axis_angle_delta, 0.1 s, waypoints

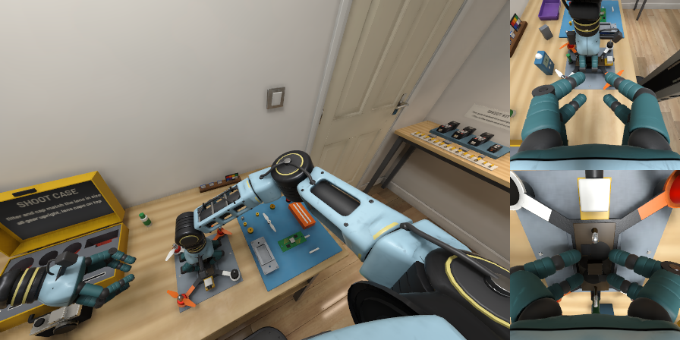R 410 26 828, 0 1 -100, 2 100 1, 31, tips 19 -24 109, 19 23 110, -19 24 110, -19 -23 109. L 394 194 989, -2 -79 -62, -100 2 0, 26, tips 19 21 131, 19 -21 131, -19 -21 131, -19 21 131. Base. Camera 129 -34 1460, 67 -32 -67, -42 -91 0

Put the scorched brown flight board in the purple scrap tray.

right position: 0.1 0.0 0.5; rotation: -0.12 -0.99 -0.04 0.5; gripper: 1.6; thumb: 0.0 0.4 -0.2; index: 0.0 -0.6 -0.3; middle: 0.0 -0.6 -0.3; ring: 0.0 0.5 -0.2
left position: 0.0 0.0 0.1; rotation: -0.23 -0.88 -0.41 0.4; gripper: 2.5; thumb: 0.0 0.0 0.0; index: 0.0 0.0 0.0; middle: 0.0 -0.1 0.0; ring: 0.0 0.1 0.0
base: 0.1 -0.1 0.0
